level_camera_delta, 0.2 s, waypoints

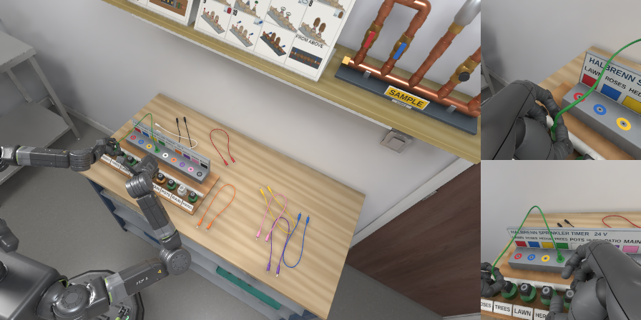R -314 990 618, -58 72 39, 56 1 83, 14, tips 18 26 107, 17 67 108, 6 43 74, -10 40 66, -22 39 60. L -437 1083 750, 60 75 29, 43 1 -90, 0, tips 20 -40 104, 21 -52 104, 7 -45 63, -10 -42 57, -22 -42 51. Base. Camera 2035, 9 83 56, 99 -10 0

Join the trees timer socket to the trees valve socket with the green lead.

R500500501500500500501t500499500i500500500m500500500r500500500l500500500 L499509500499500500500t498499500i499500502m500500502r500500500l501501500 B500500500
